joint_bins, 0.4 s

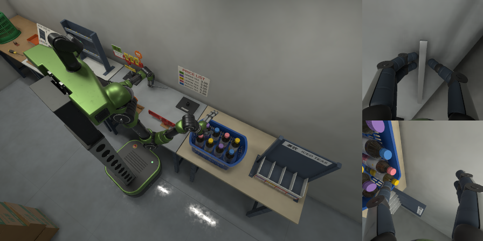R joints 50 8 134 6 -110 -48, 465 -538 379, 90 -20 -39, 43 29 85, 126, tips 0 -75 146, 12 74 147, -12 74 147. L joints 3 19 66 -18 -52 -149, 628 270 10, -5 -3 -100, 89 45 -6, 21, tips 0 19 145, 12 -18 147, -12 -18 147. Torso joints 635. Base. Camera -133 -806 1442, 38 35 -86, 66 -75 -1

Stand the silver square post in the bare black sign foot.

128 128 128 128 128 128 255 128 128 128 128 128 128 128 128 128 128 128 128 128 128 128 0 128 124 128 128 131 128 128 131 128 128 128 128 128
